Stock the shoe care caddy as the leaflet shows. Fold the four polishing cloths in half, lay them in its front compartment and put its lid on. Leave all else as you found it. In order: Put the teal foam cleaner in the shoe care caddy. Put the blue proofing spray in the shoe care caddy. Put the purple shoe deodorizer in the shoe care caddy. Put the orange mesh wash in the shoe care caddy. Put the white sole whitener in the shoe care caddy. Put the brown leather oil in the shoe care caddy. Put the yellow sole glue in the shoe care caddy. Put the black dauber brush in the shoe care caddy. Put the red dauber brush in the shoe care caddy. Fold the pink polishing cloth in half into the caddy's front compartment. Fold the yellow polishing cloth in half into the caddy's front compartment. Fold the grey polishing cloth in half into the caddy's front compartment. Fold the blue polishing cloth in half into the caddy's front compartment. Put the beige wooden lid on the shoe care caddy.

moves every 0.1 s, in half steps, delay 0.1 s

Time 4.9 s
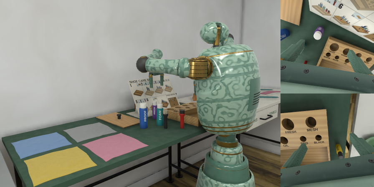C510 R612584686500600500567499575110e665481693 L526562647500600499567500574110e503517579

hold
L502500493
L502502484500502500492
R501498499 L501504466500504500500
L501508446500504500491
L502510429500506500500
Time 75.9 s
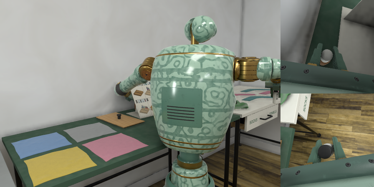C510 R700573584530584546584499446027e694522487 L491602710561565546560500420026e467557613

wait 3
L499500499500500500495
hold
hold
R492498500 L496496496
R482498504500498500500 L489490491
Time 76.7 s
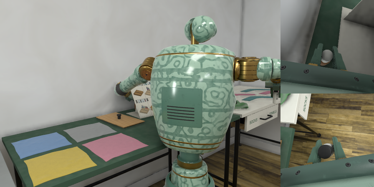C510 R700573584530584546584499446027e694522487 L491602709561565546560500420023e466557613

R464498506 L475478485
R450500509500496500500 L464470477
R437500513500496500500 L457464469
R429500515500494500500 L453462465
R426500515500494500500 L450462462
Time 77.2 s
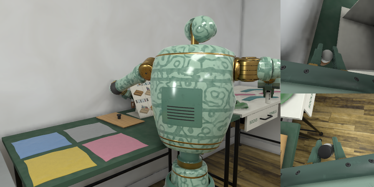C510 R688573586529584547586499449027e695522491 L483596704561565546561500420023e459554608

R425500514500494500500 L451464458e449462461
R425500514499494501500 L452466455e450458456
R426500515499494501500 L453466454
R426500515501494501500 L454468455
R425498514501494501500 L454468455
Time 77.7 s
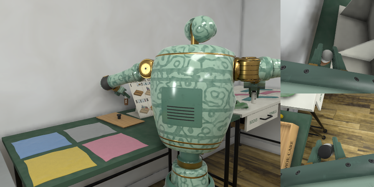C510 R669573590526584548589499454027e696522503 L471587693561565546561499420023e446545597

R425498514e494488566 L453468454
R426498515500496500500 L453470454
R433500514500494500500 L456474457
R442500511 L461478462
R459500509500496500500 L471484472
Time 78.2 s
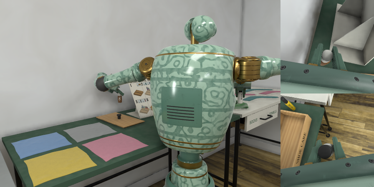C510 R650573594523584549590500457027e694520520 L460579681561565546560500420023e441544586

R474498505 L481492483
R489498503 L492496491
hold
R501500499
hold
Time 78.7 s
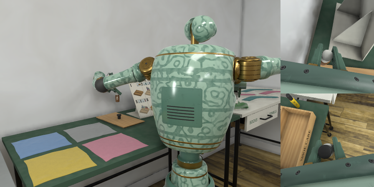C510 R645573595523584550591500459027e692520527 L456578678561565546560499420023e440545583

hold
hold
hold
L500500500
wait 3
B500499502
B502494508
B504488517
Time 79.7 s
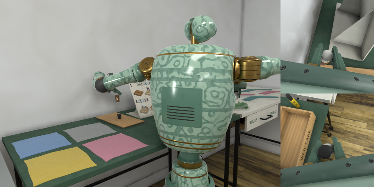C510 R645573595523584550591500459027e692520527 L456578678561565546560499420023e440546583

B506482526
B507476534
B509470543
B511465551
B514460558
